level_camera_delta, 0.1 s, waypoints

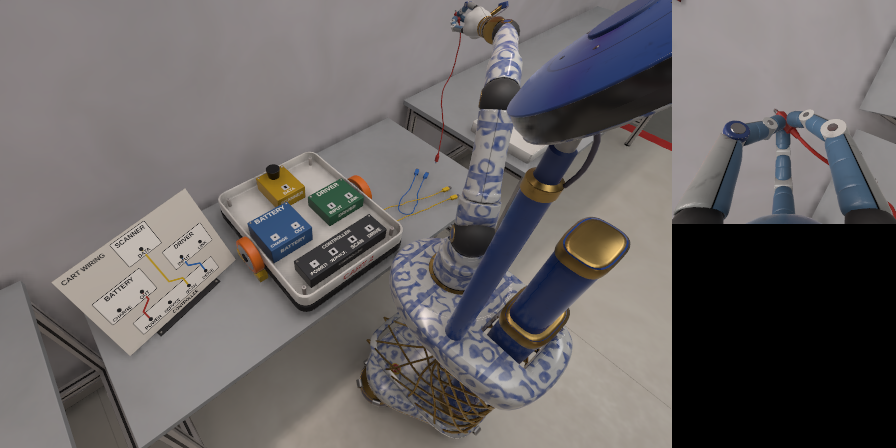R 420 505 1340, -28 17 94, 5 98 -17, 6, tips 0 -7 145, 12 6 146, -12 6 146. Base. Camera 1824, 1 76 64, 100 -1 0

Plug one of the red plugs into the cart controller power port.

R500499500499499500494t500501499i486497493m513497493 B500501500
